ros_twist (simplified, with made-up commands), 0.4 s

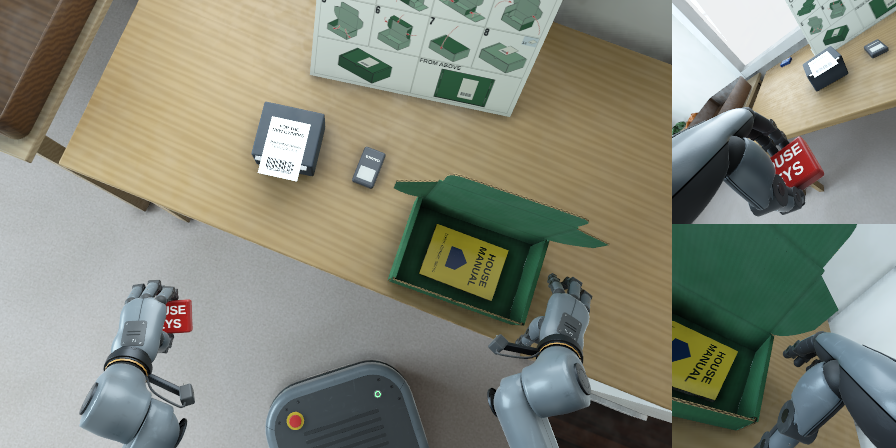R 282 -413 882, 2 -3 -100, 62 -78 4, 96, tips 17 -17 120, 29 110 122, 6 110 123, -18 110 119. L 466 197 913, 8 -3 -100, -96 26 -8, 50, tips 17 -12 124, 26 -79 125, 6 -79 125, -15 -79 121. Base. Camera 380 -73 1888, 15 -5 -99, -30 -95 0

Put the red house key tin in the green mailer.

right_twist: {linear: {x: -0.002, y: -0.002, z: 0.000}, angular: {x: 0.00, y: 0.00, z: 0.00}}
right_gripper: {position: 0.096}
right_thumb: {thumb_x: 0.000, thumb_y: 0.000, thumb_z: 0.000}
right_index: {index_x: 0.000, index_y: 0.000, index_z: 0.000}
right_middle: {middle_x: 0.000, middle_y: 0.000, middle_z: 0.000}
right_ring: {ring_x: 0.000, ring_y: 0.000, ring_z: 0.000}
left_twist: {linear: {x: 0.000, y: 0.000, z: 0.000}, angular: {x: 0.00, y: 0.00, z: 0.00}}
left_gripper: {position: 0.035}
left_thumb: {thumb_x: 0.000, thumb_y: 0.000, thumb_z: 0.000}
left_index: {index_x: 0.000, index_y: 0.000, index_z: 0.000}
left_middle: {middle_x: 0.000, middle_y: 0.000, middle_z: 0.000}
left_ring: {ring_x: 0.000, ring_y: 0.002, ring_z: 0.000}
cmd_vel: {linear: {x: -0.028, y: 0.003}, angular: {z: -0.600}}
